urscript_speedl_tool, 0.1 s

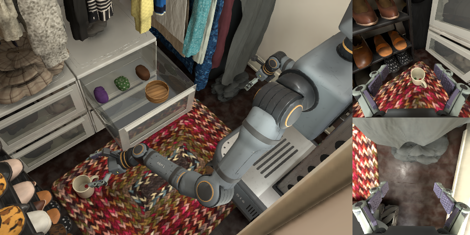R 471 1190 967, -19 97 18, 75 3 66, 106. L -264 1089 429, -89 45 -12, -11 6 99, 106. Camera 1378, 5 85 53, 100 -6 0

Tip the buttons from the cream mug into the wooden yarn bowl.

speedl(in_tool([-0.024, 0.002, 0.092, 0.00, 0.00, 0.00]), a=5) # right
rq_move(0) # right
speedl(in_tool([-0.081, 0.005, 0.041, 0.00, 0.00, 0.00]), a=5) # left
rq_move(0) # left
